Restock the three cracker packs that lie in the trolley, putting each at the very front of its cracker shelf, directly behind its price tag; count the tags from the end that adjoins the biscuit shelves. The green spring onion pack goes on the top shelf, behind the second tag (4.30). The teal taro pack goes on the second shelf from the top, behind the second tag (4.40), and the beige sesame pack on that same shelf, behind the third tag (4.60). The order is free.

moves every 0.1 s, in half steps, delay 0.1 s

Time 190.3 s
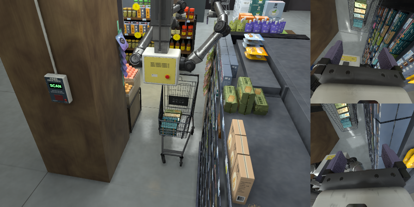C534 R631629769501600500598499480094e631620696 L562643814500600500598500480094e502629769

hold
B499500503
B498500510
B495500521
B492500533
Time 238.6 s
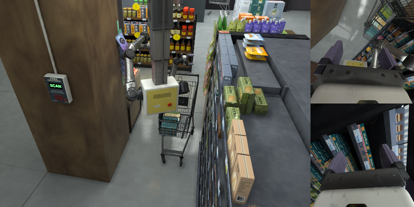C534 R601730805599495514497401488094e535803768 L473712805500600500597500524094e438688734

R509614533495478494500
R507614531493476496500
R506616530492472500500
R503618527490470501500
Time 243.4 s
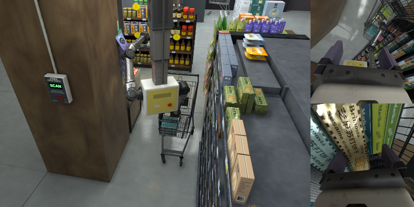C534 R553910813505596528516471594094e550841721 L473712805500600500597500524094e438688734

R509498541510500499500
R506498536509500497500
hold
R501500501
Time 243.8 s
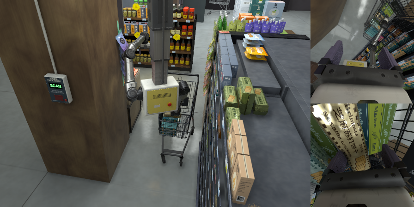C534 R554909820506594533515467593094e551839727 L473712805500600500597500524094e438688734

R499500482
R494500470
R495502474
hold
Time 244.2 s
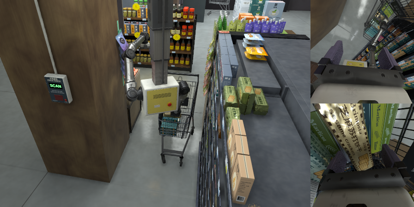C534 R554909816506594533515466593094e551840724 L473712805500600500597500524094e438688734

hold
hold
hold
hold
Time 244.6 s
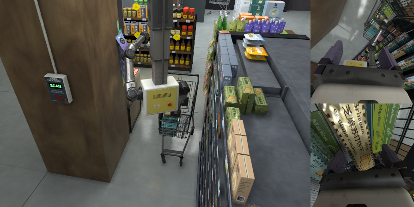C534 R554909816506594533515466593094e551840722 L473712805500600500597500524094e438688734

R499500499
hold
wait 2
R500512500501498501500
R500522500501494501500
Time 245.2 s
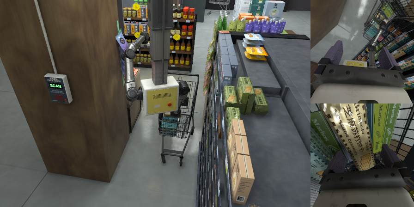C534 R553909815506594533515466593094e551840722 L473712805500600500597500524094e438688734

R499528501500492500500
R497526503500492500500
R497524503500492500500
R500522500501494501500
